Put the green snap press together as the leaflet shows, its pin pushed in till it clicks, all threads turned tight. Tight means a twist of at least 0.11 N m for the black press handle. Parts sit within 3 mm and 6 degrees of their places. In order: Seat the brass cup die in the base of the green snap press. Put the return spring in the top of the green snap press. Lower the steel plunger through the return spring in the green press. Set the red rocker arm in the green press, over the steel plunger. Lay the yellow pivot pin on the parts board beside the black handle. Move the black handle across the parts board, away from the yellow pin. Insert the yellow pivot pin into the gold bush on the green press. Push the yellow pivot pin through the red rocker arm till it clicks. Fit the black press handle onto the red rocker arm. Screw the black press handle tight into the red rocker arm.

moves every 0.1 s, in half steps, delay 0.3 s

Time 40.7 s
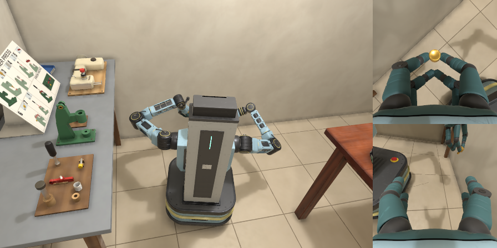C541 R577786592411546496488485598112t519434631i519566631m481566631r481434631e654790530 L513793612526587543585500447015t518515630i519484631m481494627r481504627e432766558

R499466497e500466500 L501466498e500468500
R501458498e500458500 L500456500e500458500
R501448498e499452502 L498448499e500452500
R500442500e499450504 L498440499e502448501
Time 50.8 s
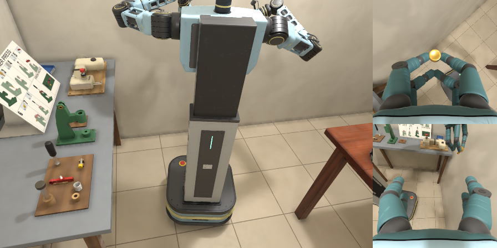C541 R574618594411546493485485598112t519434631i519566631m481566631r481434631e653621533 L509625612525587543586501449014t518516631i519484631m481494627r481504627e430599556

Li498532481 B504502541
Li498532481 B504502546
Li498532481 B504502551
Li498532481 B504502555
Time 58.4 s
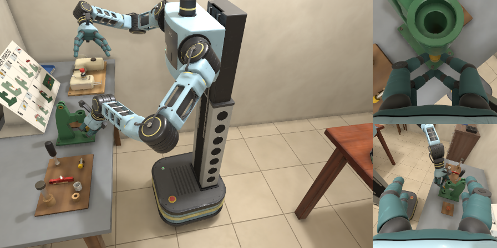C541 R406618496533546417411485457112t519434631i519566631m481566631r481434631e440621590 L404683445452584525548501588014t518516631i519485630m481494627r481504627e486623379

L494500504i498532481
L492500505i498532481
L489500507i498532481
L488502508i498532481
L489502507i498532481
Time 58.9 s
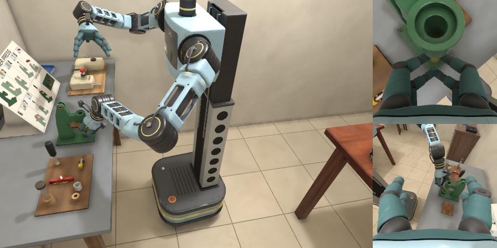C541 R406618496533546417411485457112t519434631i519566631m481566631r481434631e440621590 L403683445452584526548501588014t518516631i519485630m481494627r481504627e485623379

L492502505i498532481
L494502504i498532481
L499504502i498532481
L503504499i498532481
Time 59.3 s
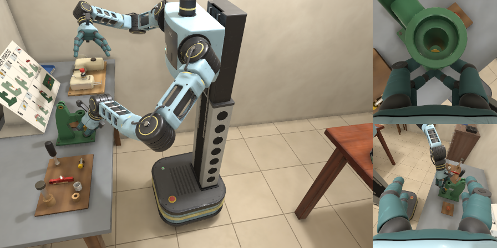C541 R406618496533546417411485457112t519434631i519566631m481566631r481434631e440621590 L401684447452584526548501588014t518516631i519485630m481494627r481504627e483624381

L503504499i498532481
L500502500i498532481
L499500502502500501500i498532481
L500502500504500508500i498532481
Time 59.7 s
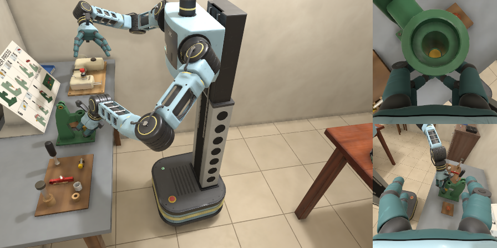C541 R406618496533546417411485457112t519434631i519566631m481566631r481434631e440621590 L400685447452584526548501588014t518516631i519485630m481494627r481504627e482624382

L504506500509500516500i498532481
L508510496512500524500i498532481
L508512496512500524500i498532481
L508512496510500519500i498532481
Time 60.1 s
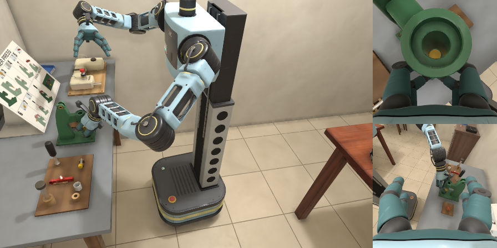C541 R406618496533546417411485457112t519434631i519566631m481566631r481434631e440621590 L400685447450582527548501588014t518516631i519485630m481494627r481504627e483625382

L505512498i498532481
L504510500500500500500i498532481
L502506501495500490500i498532481
L502502501490500481500i498532481
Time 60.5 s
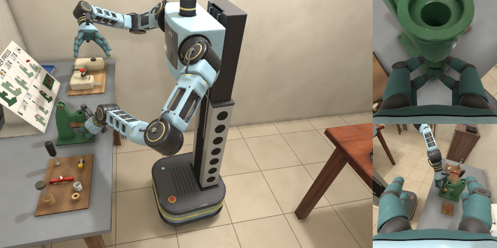C541 R406618496533546417411485457112t519434631i519566631m481566631r481434631e440621590 L401687447440573532548500588014t518516631i519485630m481494627r481504627e489628380

L503500499489500479500i498532481
L503500499489500479500i498532481
L503500499490500481500i497532481
L502500501492500486500i497532481
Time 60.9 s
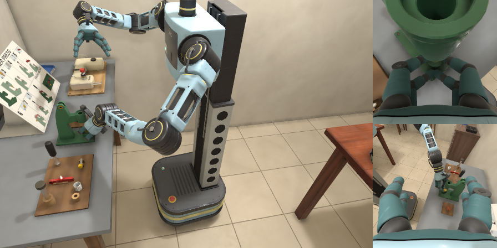C541 R406618496533546417411485457112t519434631i519566631m481566631r481434631e440621590 L401689447445578530548500588014t518516631i519485630m481494627r481504627e488627380

Li497532481
Lt500481492i497532481
Li498532481
Li498532481
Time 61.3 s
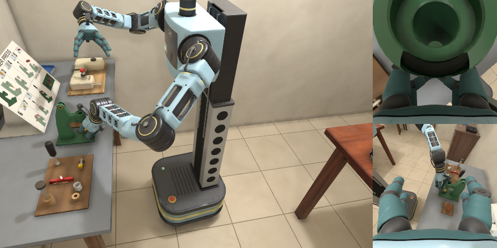C541 R406618496533546417411485457112t519434631i519566631m481566631r481434631e440621590 L401689447453585525548500588014t519516631i519485630m481494627r481504627e483625382

Lt500482493i498531482m500518490r500483490
Lt500491497i499516493m500509496r500491496
L503500499t500501500i500499500m500499500r500501500
Lt500502500i500498500m500498500r500502500
Lt500504500i500496500m500496500r500504500
Lt500505500i500494500m500492501r500510501
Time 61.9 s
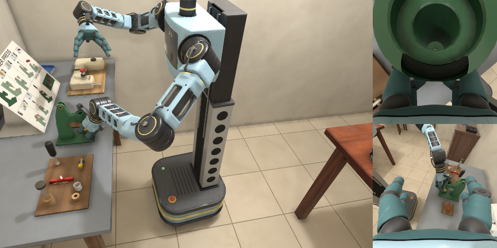C541 R406618496533546417411485457112t519434631i519566631m481566631r481434631e440621590 L401689447454585525548500588015t519516631i519484630m481493627r481505627e482625383

Lt500505500m500490503r500512503
Lt500502500i500497500m500490503r500511503
Lm500493502r500508502
Lm500495501
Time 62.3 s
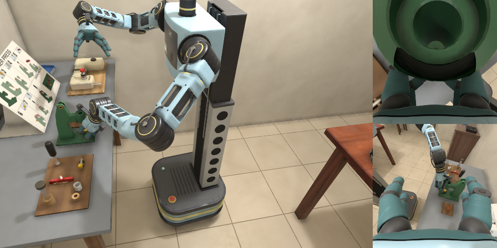C541 R406618496533546417411485457112t519434631i519566631m481566631r481434631e440621590 L401689446454585525548500588026t519522631i519479631m481487628r481512628e482625382

L505498498t500503500i500497500m500494501r500506501
L526496488r500505501
L548492475
L567486459501494498500m500498500
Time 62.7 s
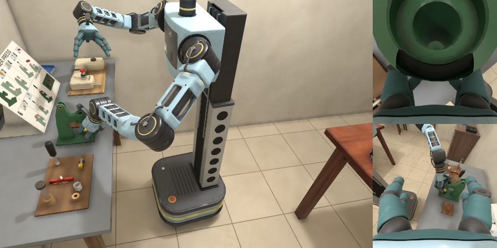C541 R406618496533546417411485457112t519434631i519566631m481566631r481434631e440621590 L401689447454585525548500588029t519523631i519477631m481479631r481521630e482625382

L570480449500484496500
L557474445501474492500
L538472444502466490500
L522470442502462488500
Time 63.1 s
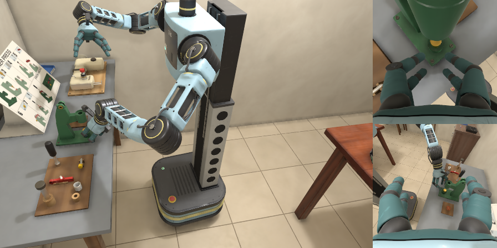C541 R406618496533546417411485456112t519434631i519566631m481566631r481434631e440621590 L409687442454585524546500589035t519526631i519475631m481475631r481525631e488624378

L514470439502460488500
L509472437500460489500
L509474437500460489500
L506476434500460489500
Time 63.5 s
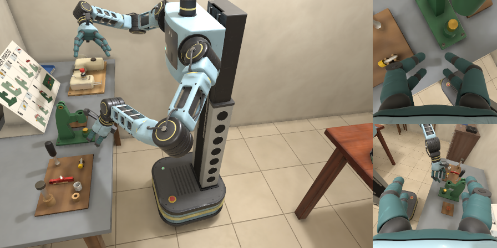C541 R406618496533546417411485457112t519434631i519566631m481566631r481434631e440621590 L416682432455588516527497596035t519526631i519475631m481475631r481525631e496620373

L505480436502460488500
L503484435502460488500
L501488434500460487500
L500490432500460489500e500484494
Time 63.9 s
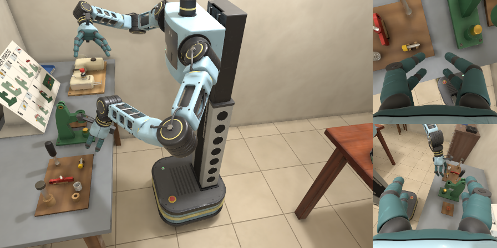C541 R406618496533546417411485457112t519434631i519566631m481566631r481434631e440621590 L417678420458591505503495600035t519526631i519474631m481475631r481525631e499617370

L500492432500458489500
L500496432500458489500
L497500433502460490500
L497506435502460490500
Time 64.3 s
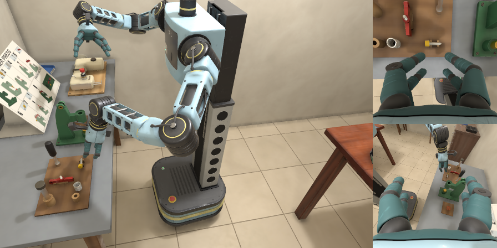C541 R406618496533546417411485457112t519434631i519566631m481566631r481434631e440621590 L417676408465593497478495597035t519526631i519474631m481475631r481525631e500615369

L497512435500460489500
L493518438500460489500
L495524440500462489500
L492532452502466490500
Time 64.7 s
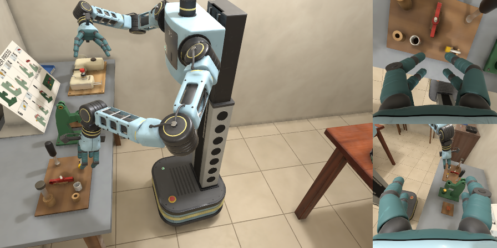C541 R406618496533546417411485457112t519434631i519566631m481566631r481434631e440621590 L416677396473596490455496589035t519526631i519474631m481475631r481525631e500613368

L494534466501472492500
L496524482
hold
hold
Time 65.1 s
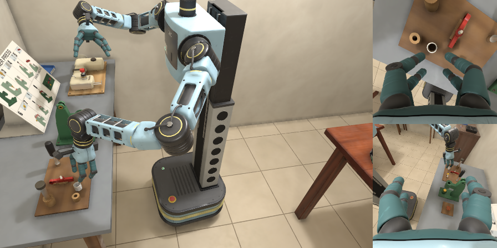C541 R406618496533546417411485457112t519434631i519566631m481566631r481434631e440621590 L415682386482597486436499577035t519526631i519474631m481475631r481525631e497614370

L502500501
hold
L500502500
L498512499
L496524499499498502500
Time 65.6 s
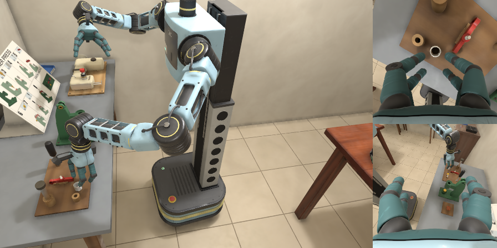C541 R406618496533546417411485457112t519434631i519566631m481566631r481434631e440621590 L414684384484598485432500573035t519526631i519474631m481475631r481525631e495616371

L497530497
L497530497t499493500i500507500m500507500r500493500
L497524497t499488500i500511500m500512500r500489500
L499516497t500491500i500508500m500508500r500492500
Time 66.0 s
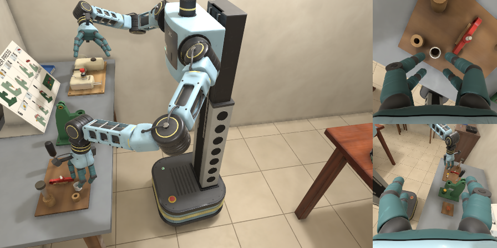C541 R406618496533546417411485457112t519434631i519566631m481566631r481434631e440621590 L414686384484597485432500573035t519526631i519474631m481475631r481525631e495617371

Lt500496499i500507499m500507498r500492498
Lt500491496i500516494m500513494r500486494
L502502501t500485493i500525488m500521489r500478489
Lt500485493i500525488
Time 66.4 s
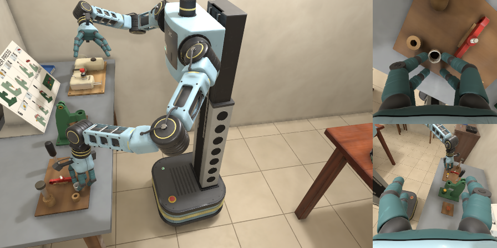C541 R406618496533546417411485457112t519434631i519566631m481566631r481434631e440621590 L413691383483597484431500573022t518518632i519480631m481483631r481517631e494618372

Lt500483493i500527488m500514493r500487493
L502494501i500526488m500513494
L501474503500504500500
L500450511499508502500
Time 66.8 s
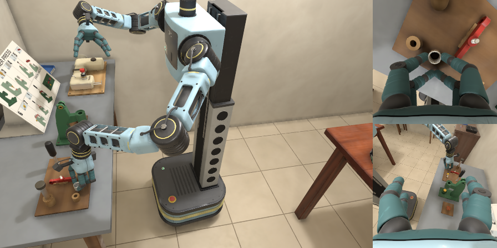C541 R406618496533546417411485457112t519434631i519566631m481566631r481434631e440621590 L413691383483597484431500573019t518517630i519482630m481494626r481505626e494618372

L496426533499520502500
L494412555499530504500
L492406574499536504500
L490406584500538504500
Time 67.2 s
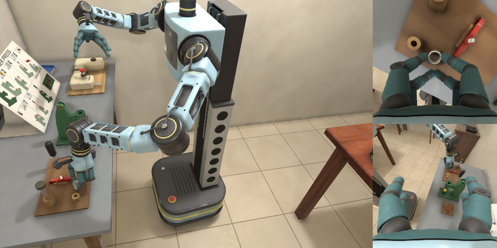C541 R406618496533546417411485456112t519434631i519566631m481566631r481434631e440621590 L413687384483597484433500574019t518517630i519482631m481494627r481505626e494617372

L487410591500540504500
L486412595500540506500
L485416597498540506500
L487418598498540506500
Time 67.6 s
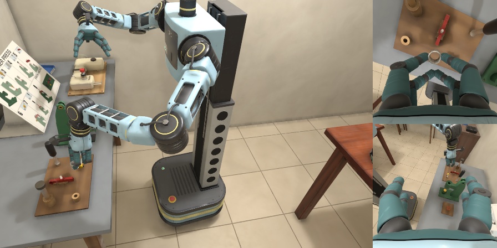C541 R406618496533546417411485456112t519434631i519566631m481566631r481434631e440621590 L411672395478597487449499586019t518517630i519482631m481494627r481505626e493613371

L486422599499540504500
L485426601500540504500
L481432606500540504500
L481442608500540506500
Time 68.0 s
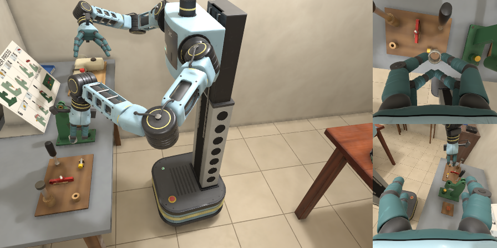C541 R406618496533546417411485456112t519434631i519566631m481566631r481434631e440621590 L408657412472596493471499596019t518517630i519482631m481494627r481505626e487611373

L480464610500538506500
L482492604500536506500
L486532582500536504500
L490562556500532504500
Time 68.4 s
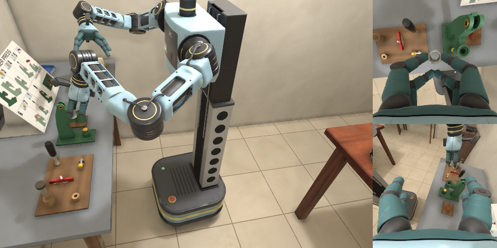C541 R406618496533546417411485456112t519434631i519566631m481566631r481434631e440621590 L405645431468595499495499600019t518517630i519482631m481494627r481505626e476608379

L496572528500524504500
L501562509500516504500
L504540500
hold
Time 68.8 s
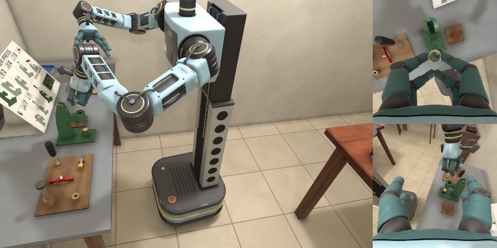C541 R406618496533546417411485457112t519434631i519566631m481566631r481434631e440621590 L402648447466594506517500599019t518517630i519482631m481494627r481505626e469610385

hold
L501500498500500500500
hold
hold
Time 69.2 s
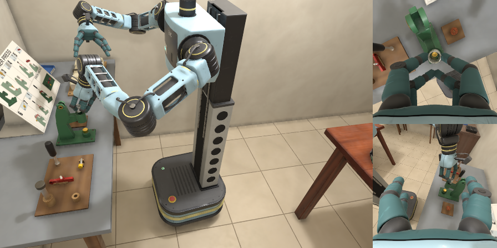C541 R406618496533546417411485457112t519434631i519566631m481566631r481434631e440621590 L402656448465593509524500597019t518517630i519482631m481494627r481505626e471613386

L503506499499500502500
L504510500496500505500
L506512500
L507506498
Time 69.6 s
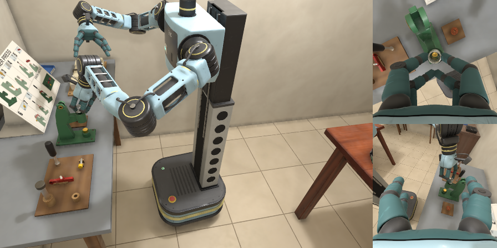C541 R406618496533546417411485457112t519434631i519566631m481566631r481434631e440621590 L401656448465593508524500597019t518517630i519482631m481494627r481505626e471613386

L507502498498500499500
L505500498498500495500
L502498501496500488500
L499498502497500480500
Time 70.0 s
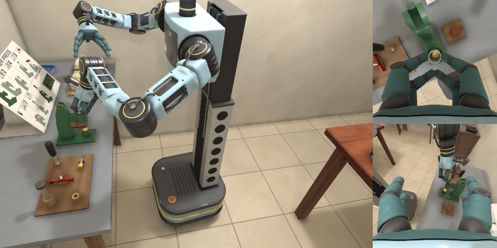C541 R406618496533546417411485457112t519434631i519566631m481566631r481434631e440621590 L402658448464593507524502597019t518517630i519482631m481494627r481505626e471614385

L496498500495500479500
L496500500496500482500
L497500501496500488500
hold
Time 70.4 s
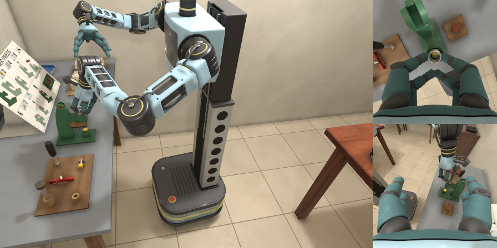C541 R406618496533546417411485457112t519434631i519566631m481566631r481434631e440621590 L402658448469595505524502597019t518517630i519482631m481494627r481505626e469613387

hold
hold
hold
Lt500484494i500527487
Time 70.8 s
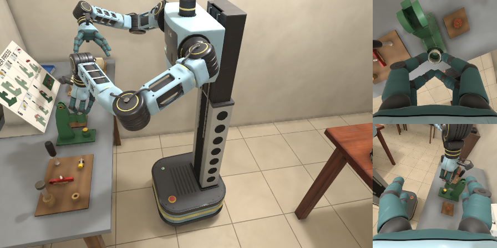C541 R406618496533546417411485457112t519434631i519566631m481566631r481434631e440621590 L401658448478598503524502597019t518517630i519482631m481494627r481505626e466612391

L503500497
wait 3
L504498500t500488496i500521491m500510495r500490495
Lt500496499i500507498m500503499r500497499
L503496499t500501500i500499500m500499500r500501500
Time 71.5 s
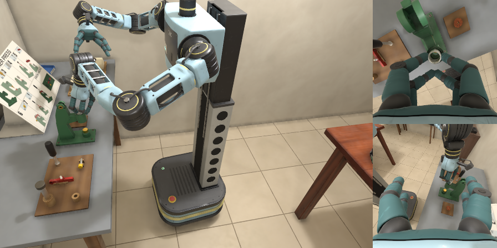C541 R406618496533546417411485457112t519434631i519566631m481566631r481434631e440621590 L401658448478598503524503597019t518517630i519482631m481494627r481505626e466612390

L503498499t500503500i500497500m500497500r500503500
Lt500505500i500495500m500495500r500505500
Lt500506500i500494500m500488502r500512502
Lt500504500i500497500m500487503r500513503
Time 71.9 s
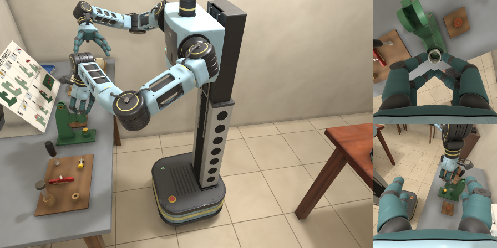C541 R406618496533546417411485457112t519434631i519566631m481566631r481434631e440621590 L402658448478598503524503597021t518518631i519481631m481493627r481506627e466612390

L503494499t500504500i500496500m500486503r500514503
L508476496502498501500t500504500i500496500m500488502r500512502
L514454492501496503500
L519434471501490503500m500495501r500505501
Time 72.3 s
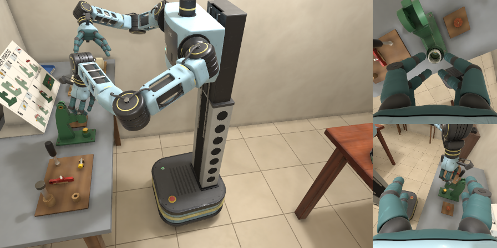C541 R406618496533546417411485457112t519434631i519566631m481566631r481434631e440621590 L402658448478598503524503597033t518525631i519475631m481484629r481516629e466612390

L521426444500486504500
L519438411500482506500
L516458389500478506500r500501500
L512476376502478507500
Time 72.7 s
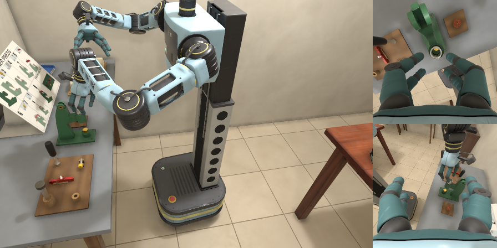C541 R406618496533546417411485457112t519434631i519566631m481566631r481434631e440621590 L403652446477597503522502598040t518528631i519472631m481473631r481527631e467610388

L509490373502478507500
L505500372500478506500
L503508373500478506500
L502512375500478506500
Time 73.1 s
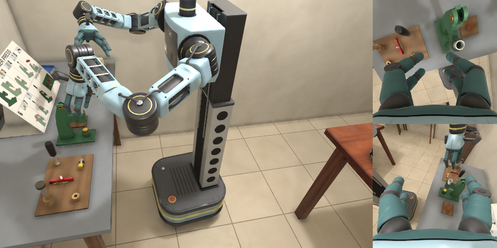C541 R406618496533546417411485457112t519434631i519566631m481566631r481434631e440621590 L405643429473596500510502600040t518528631i519471631m481472631r481529631e476606378

L500518376499478508500
L498524375499478508500
L495530376499478508500
L492538379499478508500
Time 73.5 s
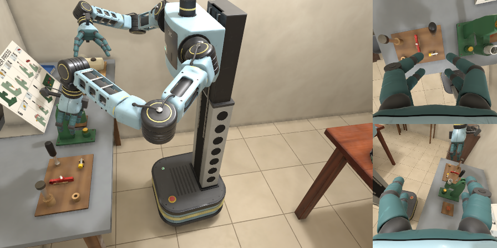C541 R406618496533546417411485457112t519434631i519566631m481566631r481434631e440621590 L405644407469595498496501600040t518528631i519471631m481471631r481529631e488605370

L490546385499478508500
L485558398499478508500
L478566415500480506500
L479564443500484506500
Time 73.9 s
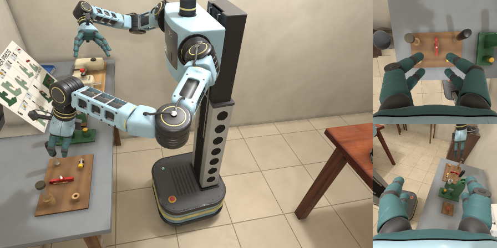C541 R406618496533546417411485457112t519434631i519566631m481566631r481434631e440621590 L404649385466594493483501599040t518528631i519471631m481471631r481529631e496605367

L480554469
L487536489499494504500
hold
hold
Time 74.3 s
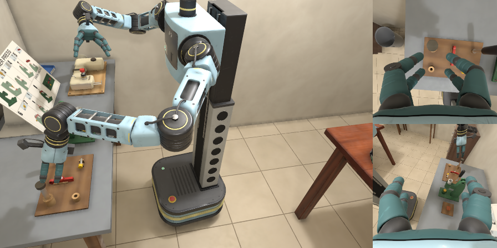C541 R406618496533546417411485457112t519434631i519566631m481566631r481434631e440621590 L400660369463592490471499596040t518528631i519471631m481471631r481529631e497608368

hold
hold
hold
hold
